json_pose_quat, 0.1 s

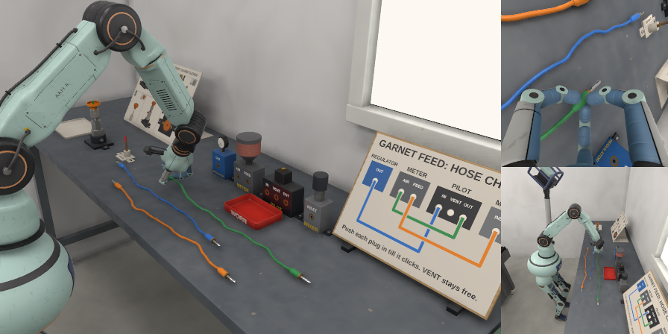R 447 206 891, -5 58 -81, 83 48 29, 11, tips 0 -15 132, 10 6 131, -12 8 132. Base. Camera -89 -1036 1533, 51 75 -42, 83 -56 0
{"arm": {"position": [0.447, 0.206, 0.891], "rotation": [0.162, -0.440, -0.845, -0.258], "gripper": 0.011, "thumb": [0.000, -0.015, 0.132], "index": [0.010, 0.006, 0.131], "middle": [-0.012, 0.008, 0.132]}, "base": [0.000, 0.000, 0.000]}

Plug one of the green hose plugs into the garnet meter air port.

{"arm": {"position": [0.450, 0.202, 0.902], "rotation": [0.174, -0.460, -0.818, -0.298], "gripper": 0.000, "thumb": [0.000, -0.010, 0.129], "index": [0.009, 0.005, 0.131], "middle": [-0.006, 0.001, 0.127]}}
